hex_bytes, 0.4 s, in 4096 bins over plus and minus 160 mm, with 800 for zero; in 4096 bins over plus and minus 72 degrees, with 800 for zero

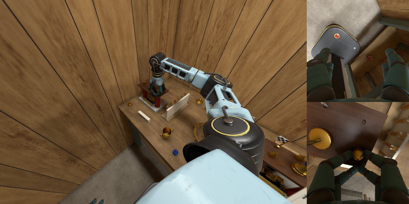R 23 444 530, 0 100 0, 87 0 -49, 17, tips 18 -17 130, 19 17 131, -19 6 127, -19 -6 127. L -254 666 -57, 21 92 33, 4 -34 94, 112, tips 19 66 131, 19 -66 131, -19 -66 131, -19 66 131. Base. Head -42 45. Camera 1375, 0 71 71, 100 0 0

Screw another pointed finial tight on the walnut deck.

82876A80C800807C0BFA38008008007F38007FA800800800800800800800800800800800800000800800800800800800800800800800800800800800800800800
